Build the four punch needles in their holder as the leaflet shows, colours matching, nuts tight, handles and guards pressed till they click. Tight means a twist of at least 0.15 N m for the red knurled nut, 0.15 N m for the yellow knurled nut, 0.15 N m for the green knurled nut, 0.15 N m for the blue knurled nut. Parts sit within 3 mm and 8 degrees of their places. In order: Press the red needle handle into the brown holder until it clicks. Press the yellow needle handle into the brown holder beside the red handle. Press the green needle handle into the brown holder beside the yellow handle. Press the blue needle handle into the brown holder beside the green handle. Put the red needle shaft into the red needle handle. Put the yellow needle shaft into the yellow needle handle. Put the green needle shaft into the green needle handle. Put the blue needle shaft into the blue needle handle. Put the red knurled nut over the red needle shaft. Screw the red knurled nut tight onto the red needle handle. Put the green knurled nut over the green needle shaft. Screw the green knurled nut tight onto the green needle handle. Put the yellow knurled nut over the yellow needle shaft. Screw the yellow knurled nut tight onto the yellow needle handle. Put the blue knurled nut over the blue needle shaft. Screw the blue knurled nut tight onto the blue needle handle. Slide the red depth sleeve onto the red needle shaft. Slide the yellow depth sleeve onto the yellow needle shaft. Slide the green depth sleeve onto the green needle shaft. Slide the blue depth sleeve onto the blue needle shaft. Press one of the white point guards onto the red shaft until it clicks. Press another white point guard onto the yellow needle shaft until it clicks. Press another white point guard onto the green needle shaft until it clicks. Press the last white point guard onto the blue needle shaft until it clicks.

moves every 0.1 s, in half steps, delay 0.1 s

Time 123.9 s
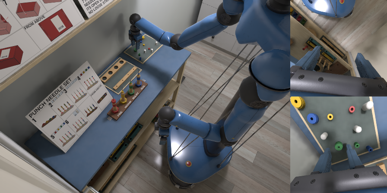C556 R492775539500600500562500421041e557718492 L530772367500600500498500400094e605735350

R500534500
R500530500
R500522500
R500510500500500500500
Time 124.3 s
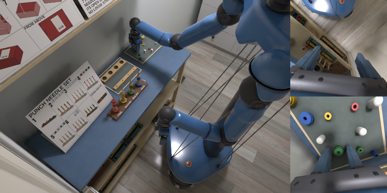C556 R492782539500600500562500421041e556718492 L530772367500600500498500400094e605735350

hold
R500500500
R502500500500500500460
hold
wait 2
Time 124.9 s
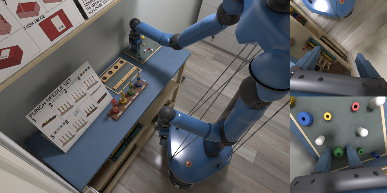C556 R492783539500600500562500421041e556718492 L530772367500600500498500400094e605735350

hold
hold
hold
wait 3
R500496500 L500496500
